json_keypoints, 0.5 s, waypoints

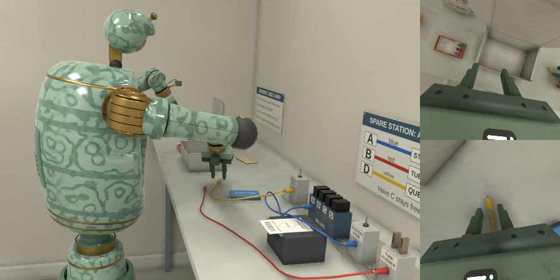R 467 90 36, 21 26 -94, 80 -60 1, 33. L 417 436 194, 52 -3 -85, -6 -100 -1, 50. Base. Camera -115 -1191 506, 38 90 -23, 92 -38 3
{"right": {"points": [441.5, 58.6, 149.1, 445.9, 106.3, 36.0, 487.8, 74.5, 36.4]}, "left": {"points": [354.9, 438.9, 295.9, 415.2, 400.7, 193.3, 419.8, 470.5, 193.8]}, "base": [0.0, 0.0, 0.000]}

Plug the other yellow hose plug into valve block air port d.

{"right": {"points": [444.5, 66.0, 139.1, 448.9, 113.7, 26.0, 490.8, 81.9, 26.4]}, "left": {"points": [355.3, 438.4, 295.6, 415.7, 400.2, 193.0, 420.2, 470.0, 193.5]}, "base": [-0.3, 0.0, 0.000]}
